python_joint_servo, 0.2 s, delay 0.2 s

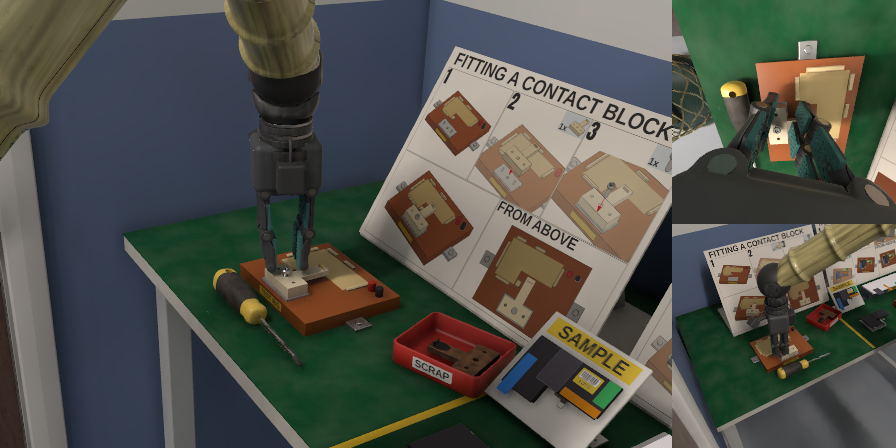R joints 143 15 27 100 -34 -55 -15, 748 -124 59, 0 -1 -100, 77 -63 1, 26. Torso joints 407. Base. Camera 48 -749 529, 72 56 -42, 63 -78 4
arm.servo_j([2.498, 0.263, 0.463, 1.748, -0.595, -0.963, -0.269])
arm.gripper.move(0.026)
torso.move(0.407)
base.move(0.000, 0.000, 0.000)

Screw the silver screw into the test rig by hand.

arm.servo_j([2.433, 0.413, 0.638, 1.801, -0.816, -1.060, -0.956])
arm.gripper.move(0.021)
